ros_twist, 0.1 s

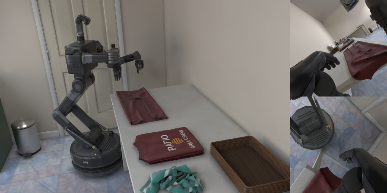R 262 79 927, 30 -66 -69, -29 63 -72, 96, tips 15 -12 123, 21 106 124, 4 106 126, -13 107 122, -28 105 102. L 423 250 933, 21 -55 -81, -31 74 -59, 80, tips 15 1 124, 21 -94 125, 4 -94 125, -12 -95 122, -28 -95 107. Base. Camera 1140 -2113 1667, -25 89 -38, 97 25 -7

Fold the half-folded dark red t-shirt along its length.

right_twist: {linear: {x: -0.009, y: -0.004, z: -0.089}, angular: {x: -0.22, y: -0.10, z: 0.04}}
right_gripper: {position: 0.096}
right_thumb: {thumb_x: 0.000, thumb_y: 0.000, thumb_z: 0.000}
right_index: {index_x: 0.000, index_y: 0.000, index_z: 0.000}
right_middle: {middle_x: 0.000, middle_y: 0.000, middle_z: 0.000}
right_ring: {ring_x: 0.000, ring_y: 0.000, ring_z: 0.000}
right_little: {little_x: 0.000, little_y: 0.000, little_z: 0.000}
left_twist: {linear: {x: 0.033, y: -0.080, z: -0.103}, angular: {x: -0.36, y: -0.16, z: 0.14}}
left_gripper: {position: 0.080}
left_thumb: {thumb_x: 0.000, thumb_y: 0.000, thumb_z: 0.000}
left_index: {index_x: 0.000, index_y: 0.000, index_z: 0.000}
left_middle: {middle_x: 0.000, middle_y: 0.000, middle_z: 0.000}
left_ring: {ring_x: 0.000, ring_y: 0.000, ring_z: 0.000}
left_little: {little_x: 0.000, little_y: 0.000, little_z: 0.000}
cmd_vel: {linear: {x: 0.000, y: 0.000}, angular: {z: 0.00}}
